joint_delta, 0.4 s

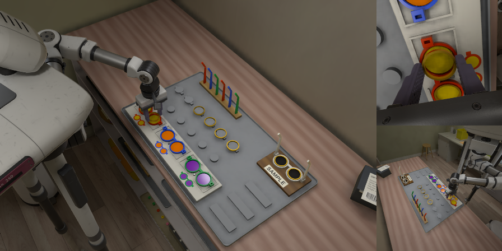R joints -61 101 93 134 84 81 37, 585 -38 52, 0 0 -100, -94 33 0, 46. Torso joints 605. Base. Camera -111 -735 1134, 52 39 -76, 59 -81 -1

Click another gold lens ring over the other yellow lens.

R501493515502516493497498
